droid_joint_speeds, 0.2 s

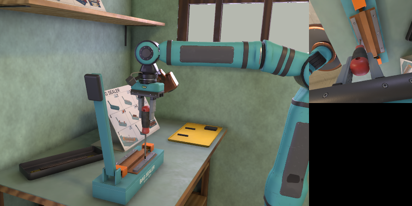R joints -30 -13 104 0 89 109, 462 230 1044, 0 0 -100, 98 20 0, 31. Camera -184 1004 1305, 61 -77 -21, -78 -63 3

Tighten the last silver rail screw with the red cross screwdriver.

[-0.01, 0.00, 0.00, 0.00, 0.00, 2.12, 0.80]
